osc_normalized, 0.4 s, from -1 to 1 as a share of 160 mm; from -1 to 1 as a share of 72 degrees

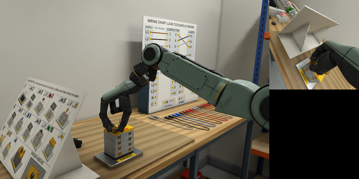R 596 314 143, 0 0 -100, 64 77 0, 17, tips 20 38 148, 31 74 150, 8 74 150, -14 49 70. Base. Camera -62 516 399, 91 -37 -19, -37 -93 2

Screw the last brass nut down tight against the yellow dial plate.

[-0.003, 0.005, 0.001, 0.004, 0.001, -0.398, 0.97, -0.001, -0.016, 0.005, 0.000, 0.010, 0.001, -0.001, 0.009, 0.000, 0.000, 0.006, 0.004, 0.000, 0.000, 0.000]
